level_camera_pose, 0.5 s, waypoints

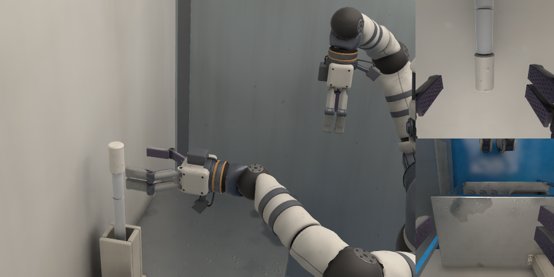R 308 495 1150, 0 100 0, -23 0 -97, 120. L -119 510 944, -97 -1 25, -25 0 -97, 102. Camera 846, 1 43 90, 100 -3 0
R577624538500600500477500403120 L470627486403499525475500403102

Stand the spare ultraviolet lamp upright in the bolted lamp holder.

L486627482403500525475500403120
